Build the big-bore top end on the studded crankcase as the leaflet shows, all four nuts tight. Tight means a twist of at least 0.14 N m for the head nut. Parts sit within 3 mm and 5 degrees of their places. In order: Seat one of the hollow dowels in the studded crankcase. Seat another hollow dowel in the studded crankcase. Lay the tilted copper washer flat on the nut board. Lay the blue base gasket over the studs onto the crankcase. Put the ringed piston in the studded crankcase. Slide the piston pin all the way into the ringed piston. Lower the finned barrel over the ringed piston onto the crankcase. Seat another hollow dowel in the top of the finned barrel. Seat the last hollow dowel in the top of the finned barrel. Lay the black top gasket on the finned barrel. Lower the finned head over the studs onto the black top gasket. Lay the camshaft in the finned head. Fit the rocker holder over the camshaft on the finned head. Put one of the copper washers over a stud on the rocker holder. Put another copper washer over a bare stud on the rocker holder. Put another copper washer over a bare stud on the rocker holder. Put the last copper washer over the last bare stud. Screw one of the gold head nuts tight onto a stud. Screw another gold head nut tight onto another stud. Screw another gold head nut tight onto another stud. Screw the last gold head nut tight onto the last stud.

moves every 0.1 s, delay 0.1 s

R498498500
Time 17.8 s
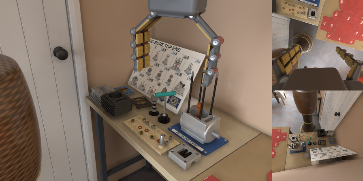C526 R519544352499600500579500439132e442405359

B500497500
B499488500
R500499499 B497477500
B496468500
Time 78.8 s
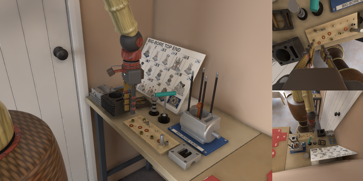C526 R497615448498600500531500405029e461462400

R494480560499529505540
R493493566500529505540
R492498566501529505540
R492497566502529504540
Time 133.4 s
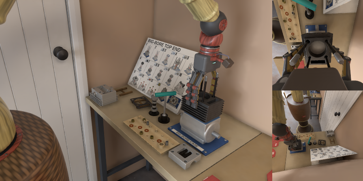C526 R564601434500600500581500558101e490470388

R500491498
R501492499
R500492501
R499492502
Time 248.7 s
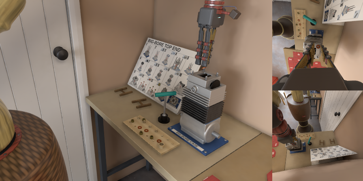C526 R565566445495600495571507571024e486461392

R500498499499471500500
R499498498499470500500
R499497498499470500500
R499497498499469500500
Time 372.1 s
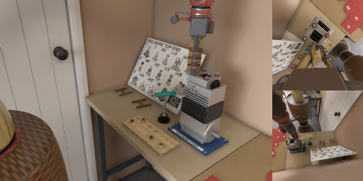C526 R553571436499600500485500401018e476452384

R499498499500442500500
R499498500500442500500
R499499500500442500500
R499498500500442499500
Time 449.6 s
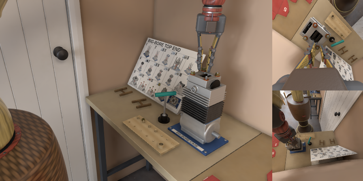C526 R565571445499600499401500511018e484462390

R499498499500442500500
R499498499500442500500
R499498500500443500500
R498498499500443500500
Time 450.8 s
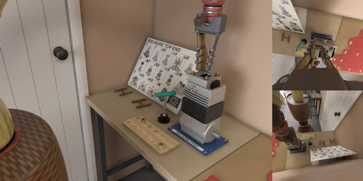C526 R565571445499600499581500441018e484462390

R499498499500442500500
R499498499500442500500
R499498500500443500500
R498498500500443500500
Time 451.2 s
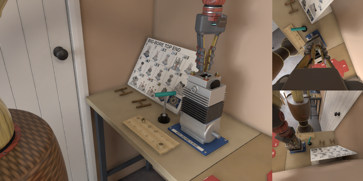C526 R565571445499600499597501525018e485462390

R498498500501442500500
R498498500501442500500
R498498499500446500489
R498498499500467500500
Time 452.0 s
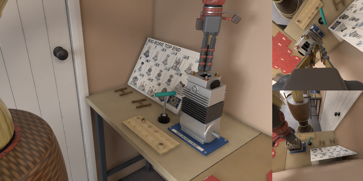C526 R565571445499600499515501599013e485462390

hold
hold
hold
hold
R498498499500525499500
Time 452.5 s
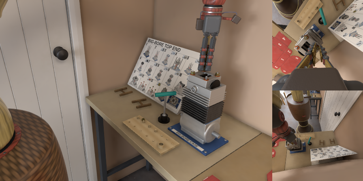C526 R565571445499600499515501599012e485462390

R498498499500549499500
R498498499500557500500
R498498499500557500500
R498498499500557500500
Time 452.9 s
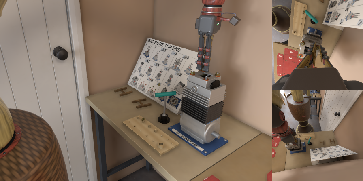C526 R565571445500600500567500575012e484462390

R498498499500558500500
R498498499500558500500
R498498499500558500500
R498498499500558500500
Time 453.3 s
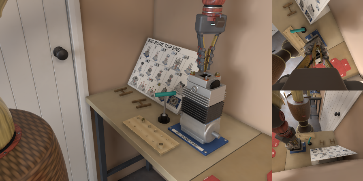C526 R566571445500600499600500497012e484462390

R497498499500557500500
R497498499500557500500
R497498499500558500500
R497498499500558500500
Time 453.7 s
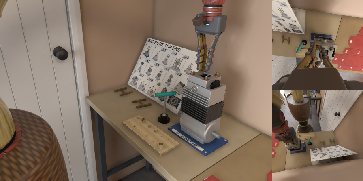C526 R566571445500600499562500422012e484462390

R497498499500558500500
R497498499500558500500
R497498499500558500500
R497498499500557500500
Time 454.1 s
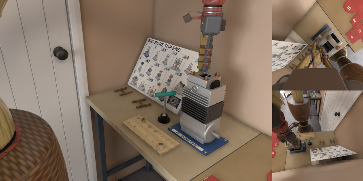C526 R566571445500600499469499405012e484462390

R497498500500557500500
R497498500500558500500
R497498500500558500500
R497498500500558500500
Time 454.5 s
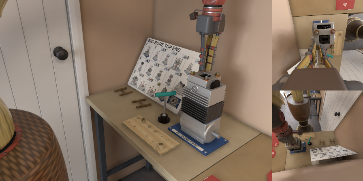C526 R565571445500600499412499453012e484462390

R497498500500558500500
R497498500500557500500
R498498500500553500510
R498498500500534500506
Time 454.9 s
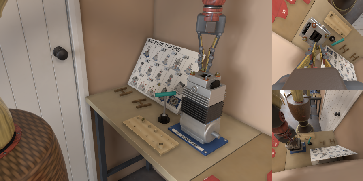C526 R565571445499600499407500537012e484462390

hold
hold
R498498500500500500500
hold
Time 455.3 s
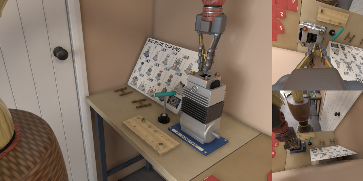C526 R565571445499600499422500563014e484462390

R498498500500496500500
R498498499500476500500
R499498499500454500500
R499498499500444500500
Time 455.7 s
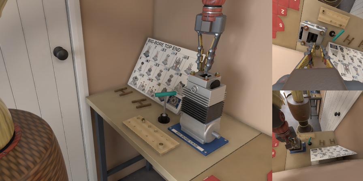C526 R565571445499600499414500550018e484462390

R498498500501442500500
R498498500501442500500
R499498499500442500500
R499498499500442500500
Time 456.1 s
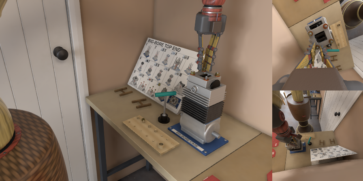C526 R565571445499600500406499467018e484462390

R498498499500443500500
R498498499500443500500
R499498500500442500500
R499498500500442500500
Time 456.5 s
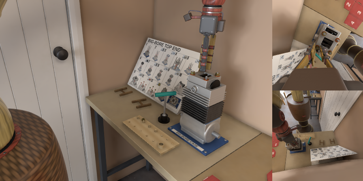C526 R565571445499600499464499407018e484462390

R499498500500442500500
R498498499500442500500
R498498499500443500500
R499498500500443500500
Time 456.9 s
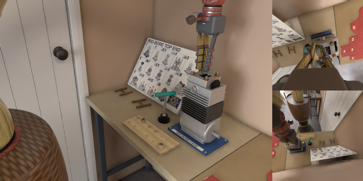C526 R565571445500600499549500413018e484462390

R499498500500442500500
R499498500500442500500
R498498500500442500500
R498498500500442500500
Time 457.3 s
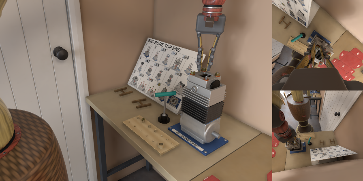C526 R565571445500600499598500481018e484462390

R498498500500443500500
R499498500500443500500
R499498499500442500500
R498498499500442500500
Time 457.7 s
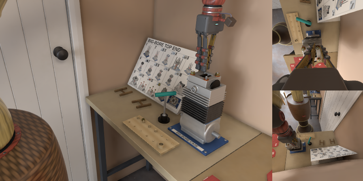C526 R565571445500600499570501571018e485462390

R498498499500446500489
R498498500500467500500
R498498500500488500500
hold
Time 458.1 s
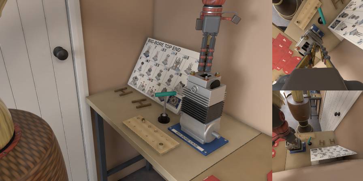C526 R565571445499600499517501599018e484462390

hold
hold
hold
hold
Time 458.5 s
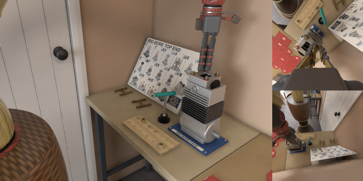C526 R565571445499600499515501599012e484462390

R499498499500504500500
R499498499500525500500
R499498499500546500500
R499498499500555500500
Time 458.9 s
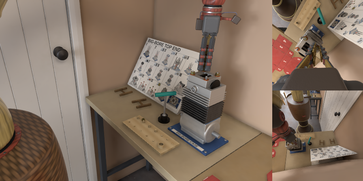C526 R565571445499600499540501592012e484462390

R499498499500557500500
R498498499500558500500
R498498498499558500500
R498498498499558500500
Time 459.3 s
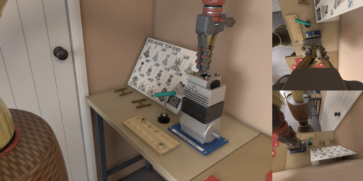C526 R565571445499600500592501540012e484462390

R498498498499558500500
R497498498500558500500
R497498498500557500500
R497498498499557500500
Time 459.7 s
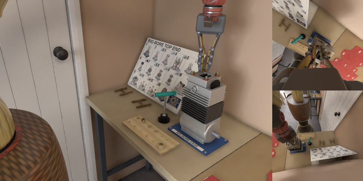C526 R566571445500600500589500455012e484462389

R497498498499558500500
R496498499500558500500
R496498499500558500500
R496498499500558501500
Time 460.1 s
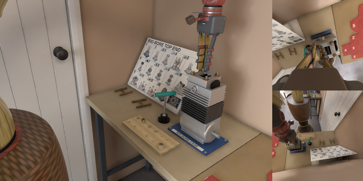C526 R566571445500600500523500403012e484462389

R496498499500557501500
R496498499500557500500
R496498500500558500500
R498498500500558500500
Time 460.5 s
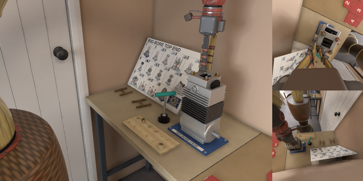C526 R565571445500600499432500426012e484462389

R498498500500558500500
R498498500500558500500
R498498500500554500510
R497499499500534500506
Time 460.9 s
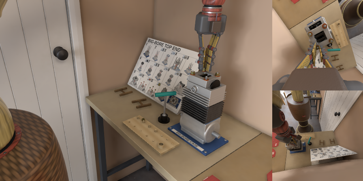C526 R565571445500600499400500493012e484462390

R498498499500513500500
hold
hold
hold
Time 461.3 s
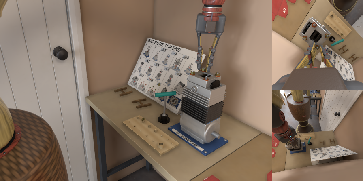C526 R565571445499600499403499524018e484462390

hold
hold
R495489501500500500503
R489480502500499500500
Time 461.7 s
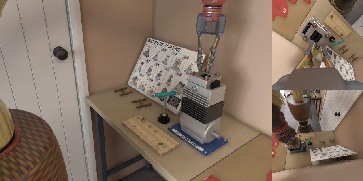C526 R565571445499600499403499524018e485462390

R473482504501496499500
R455491507500493499500
R443497509500492500500
R439498511500491500500
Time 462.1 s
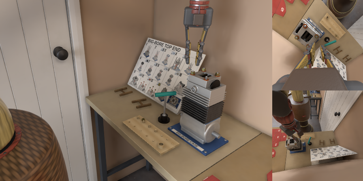C526 R548566448500600500401500516021e472452388

R439500511500490500500
R440502510500490501500
R442512509500490501500
R448524509500490501500
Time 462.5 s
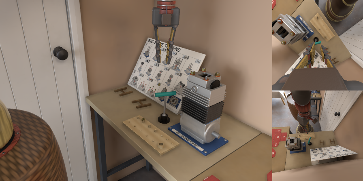C526 R522568453501600500400501501021e458445387

R461540506500491501500
R475551504500491501500
R488558501500490501500
R497560499501490501500
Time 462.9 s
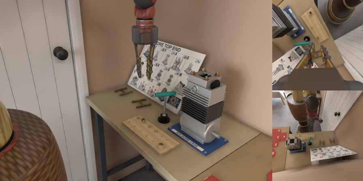C526 R510586455500600499401500488021e457448392

R501560498501491500500
R501559498501491500500
R500555498501491500500
R501550498501492499500
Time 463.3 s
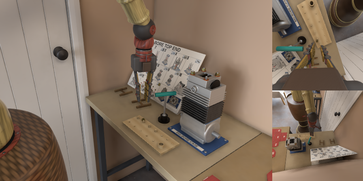C526 R509613455499600499404499474021e464462402

R501539499501495499500
R501527499
R501512499
R501502498
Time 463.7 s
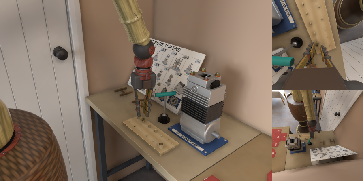C526 R509629455500600499405500468021e469473408

hold
R500499499
hold
hold
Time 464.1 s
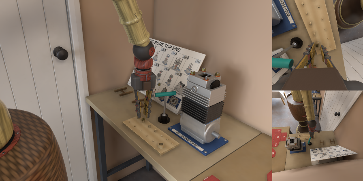C526 R509629455500600500405500468021e470474408

R501498499
R502499499
hold
hold
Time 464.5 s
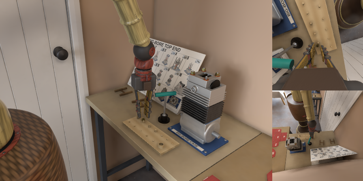C526 R510629455500600500405500468021e470474408

hold
R500499499500504500500
R500501498501508500500
R500503498501508500500
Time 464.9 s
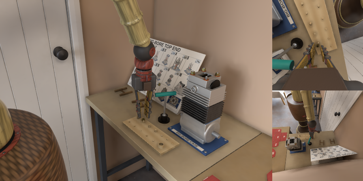C526 R510629455500600500404500472021e470474408

R500505498500506500500
R500508499500504500500
R500509499
R500505498
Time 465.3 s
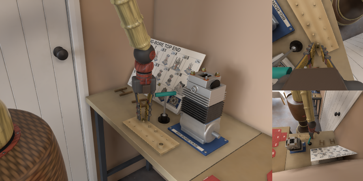C526 R510633455500600500402500480021e471476409

hold
hold
R499498499500500500486
hold
